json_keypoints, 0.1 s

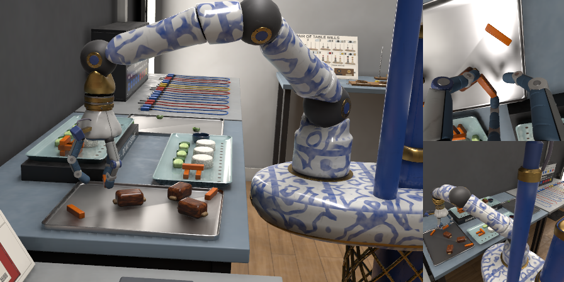R 562 214 58, 0 2 -100, 70 -71 -1, 51, tips 0 -36 146, 24 14 144, -31 21 146. Base. Camera 305 1345 450, 2 -97 -26, -100 -3 5
{"arm": {"points": [562.2, 212.1, 178.3, 536.8, 239.7, 58.9, 587.2, 189.0, 57.9], "thumb": [0.0, -36.4, 146.2], "index": [23.6, 13.7, 144.2], "middle": [-31.0, 21.0, 146.2]}, "base": [0.0, 0.0, 0.000]}

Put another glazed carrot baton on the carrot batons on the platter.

{"arm": {"points": [525.4, 178.8, 183.1, 500.0, 195.2, 63.5, 549.3, 166.5, 62.7], "thumb": [0.0, -29.4, 144.7], "index": [23.3, 13.5, 144.1], "middle": [-25.0, 11.0, 144.2]}, "base": [0.0, 0.2, 0.000]}
